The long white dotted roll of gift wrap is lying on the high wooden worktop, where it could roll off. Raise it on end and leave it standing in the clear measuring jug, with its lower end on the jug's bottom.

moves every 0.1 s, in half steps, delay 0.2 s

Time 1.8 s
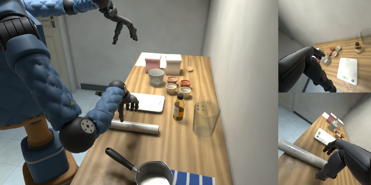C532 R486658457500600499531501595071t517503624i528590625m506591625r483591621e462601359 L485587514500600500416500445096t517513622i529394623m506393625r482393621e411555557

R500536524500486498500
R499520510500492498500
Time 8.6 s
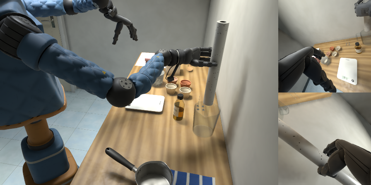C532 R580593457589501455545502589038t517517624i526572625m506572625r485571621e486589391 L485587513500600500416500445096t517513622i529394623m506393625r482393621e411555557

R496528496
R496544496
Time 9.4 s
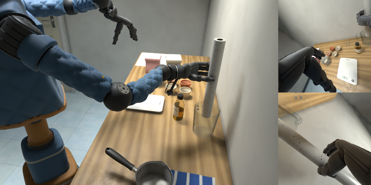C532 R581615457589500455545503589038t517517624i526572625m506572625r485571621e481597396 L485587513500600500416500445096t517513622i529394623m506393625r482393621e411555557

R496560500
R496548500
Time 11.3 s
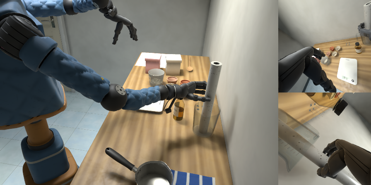C532 R580634457589501455545503589056t517509624i527581625m506581625r484580621e478601402 L485587514500600500416500446096t517513622i529394623m506393625r482393621e411555557

R444488527t500495500
R431482533
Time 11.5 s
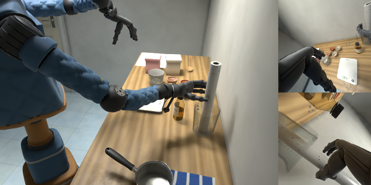C532 R577634458589501455545504589076t516499624i528592625m506592625r483591621e477602401 L485587514500600500416500446096t517513622i529394623m506393625r482393621e411555557

R425472535
R427464535
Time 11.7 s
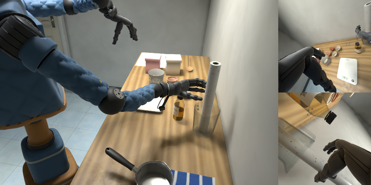C532 R570633462589501455545503589084t516496624i528597625m506596625r483597621e475604400 L485587514500600500416500445096t517513622i529394623m506393625r482393621e411555557

R437460532
R450462525
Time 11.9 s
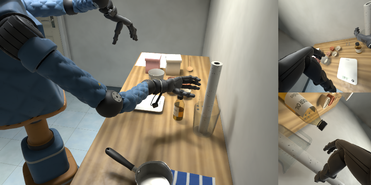C532 R562630466589501455545503589084t516497624i528597625m506597625r483597621e474606399 L484587514500600500416500445096t517513622i529394623m506393625r482393621e411555557

R463468517e502498504
R479480508
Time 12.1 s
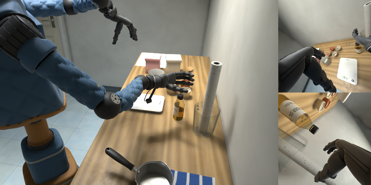C532 R556626469589501455545503589084t516497624i528597625m506597625r483597621e473607398 L484587514500600500416500445096t517513622i529394623m506393625r482393621e411555557

hold
hold
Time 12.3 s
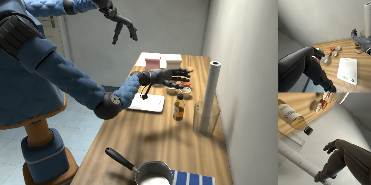C532 R552623471589501455545504589084t516497624i528597625m506597625r483597621e474606398 L484587514500600500416500445096t517513622i529394623m506393625r482393621e411555557

hold
hold
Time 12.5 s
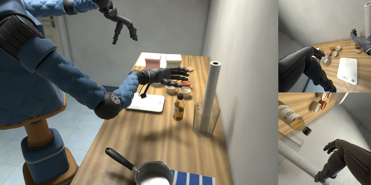C532 R552623470589501455545504589084t516497624i528597625m506597625r483597621e474606398 L485587514500600500416500445096t517513622i529394623m506393625r482393621e411555557

hold
hold
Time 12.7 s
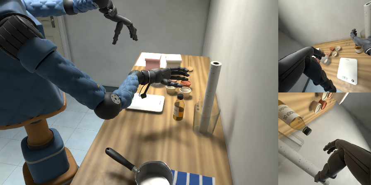C532 R552623470589501455545503589084t516497624i528597625m506597625r483597621e474606398 L485587514500600500416500445096t517513622i529394623m506393625r482393621e411555557

hold
hold
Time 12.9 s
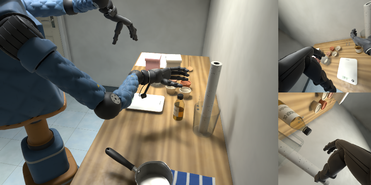C532 R552623470589501455545503589084t516497624i528597625m506597625r483597621e474606398 L484587514500600500416500446096t517513622i529394623m506393625r482393621e411555557

hold
hold
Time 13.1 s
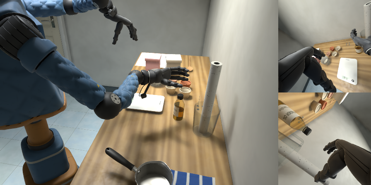C532 R552623470589501455545503589084t516497624i528597625m506597625r483597621e474606398 L485587514500600500416500446096t517513622i529394623m506393625r482393621e411555557

hold
hold
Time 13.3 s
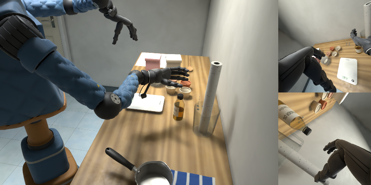C532 R552623470589501455545503589084t516497624i528597625m506597625r483597621e474606398 L485587514500600500416500446096t517513622i529394623m506393625r482393621e411555557

hold
hold
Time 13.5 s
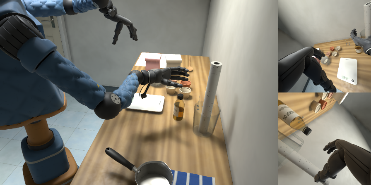C532 R552623471589501455545503589084t516497624i528597625m506597625r483597621e474606398 L484587514500600500416500445096t517513622i529394623m506393625r482393621e411555557

hold
hold
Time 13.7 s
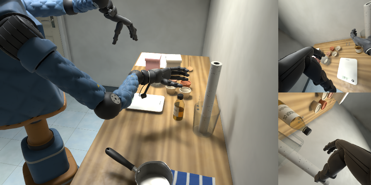C532 R552623471589501455545503589084t516497624i528597625m506597625r483597621e474606398 L485587514500600500416500445096t517513622i529394623m506393625r482393621e411555557

hold
hold
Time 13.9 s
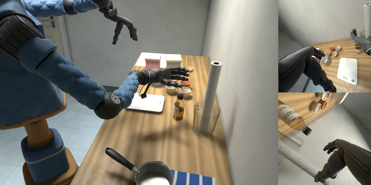C532 R552623471589501455545503589084t516497624i528597625m506597625r483597621e474606398 L485587514500600500416500445096t517513622i529394623m506393625r482393621e411555557

hold
hold
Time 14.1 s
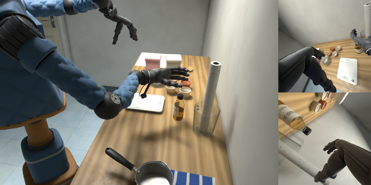C532 R552623471589501455545503589084t516497624i528597625m506597625r483597621e474606398 L485587514500600500416500445096t517513622i529394623m506393625r482393621e411555557

hold
hold
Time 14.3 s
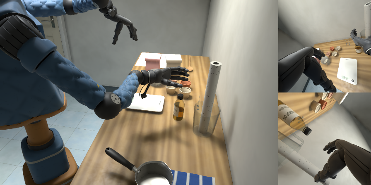C532 R552623471589501455545503589084t516497624i528597625m506597625r483597621e474606398 L485587514500600500416500445096t517513622i529394623m506393625r482393621e411555557

hold
hold
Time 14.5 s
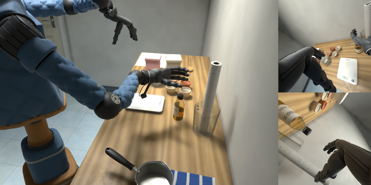C532 R552623471589501455545503589084t516497624i528597625m506597625r483597621e474606398 L485587514500600500416500445096t517513622i529394623m506393625r482393621e411555557

hold
hold
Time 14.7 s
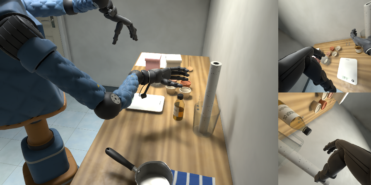C532 R552623470589501455545503589084t516497624i528597625m506597625r483597621e474606398 L485587514500600500416500445096t517513622i529394623m506393625r482393621e411555557

hold
hold
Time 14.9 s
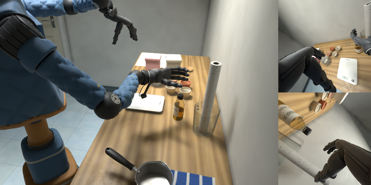C532 R552623470589501455545503589084t516497624i528597625m506597625r483597621e474606398 L485587514500600500416500445096t517513622i529394623m506393625r482393621e411555557

hold
hold
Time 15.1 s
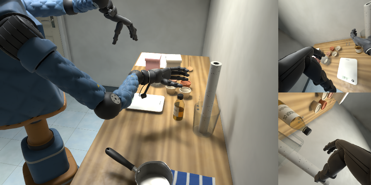C532 R552623470589501455545503589084t516497624i528597625m506597625r483597621e474606398 L485587514500600500416500445096t517513622i529394623m506393625r482393621e411555557

hold
hold
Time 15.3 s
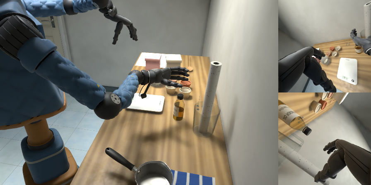C532 R552623470589501455545503589084t516497624i528597625m506597625r483597621e474606398 L485587514500600500416500445096t517513622i529394623m506393625r482393621e411555557

done
